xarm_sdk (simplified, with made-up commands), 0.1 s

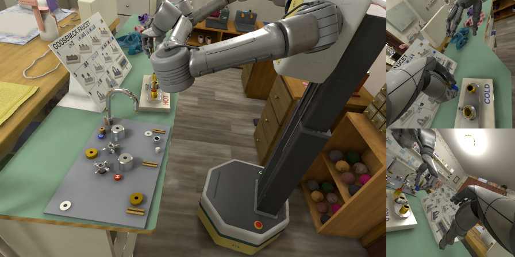R 698 -210 1031, 27 55 -79, 35 70 62, 104, tips 9 -10 133, 25 112 135, 6 113 135, -11 113 131. L 634 -1 1015, 0 0 -100, -84 55 0, 11, tips 16 -36 134, 26 -64 135, 6 -63 135, -11 -47 60. Base. Camera 266 935 1479, 11 -75 -66, -96 -25 12
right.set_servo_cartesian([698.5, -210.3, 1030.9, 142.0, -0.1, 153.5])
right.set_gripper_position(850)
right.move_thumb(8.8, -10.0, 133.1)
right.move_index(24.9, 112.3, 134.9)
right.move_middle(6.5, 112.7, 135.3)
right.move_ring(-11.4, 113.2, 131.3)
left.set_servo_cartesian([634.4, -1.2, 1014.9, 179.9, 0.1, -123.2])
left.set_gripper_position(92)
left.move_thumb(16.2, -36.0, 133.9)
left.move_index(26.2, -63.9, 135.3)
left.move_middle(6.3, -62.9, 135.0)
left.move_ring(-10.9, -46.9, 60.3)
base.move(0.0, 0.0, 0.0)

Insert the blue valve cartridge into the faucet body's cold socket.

right.set_servo_cartesian([698.4, -210.5, 1030.9, 142.0, -0.1, 153.6])
right.move_thumb(8.8, -9.9, 133.1)
right.move_index(24.9, 112.2, 134.9)
right.move_middle(6.5, 112.7, 135.4)
right.move_ring(-11.4, 113.0, 131.4)
left.set_servo_cartesian([634.7, -33.5, 979.9, 180.2, 0.1, -123.3])
left.set_gripper_position(0)
left.move_thumb(16.2, -48.9, 129.9)
left.move_index(24.6, -56.9, 133.1)
left.move_middle(6.2, -56.7, 132.3)
left.move_ring(-10.8, -47.0, 60.3)
base.move(-0.1, 0.0, 0.0)
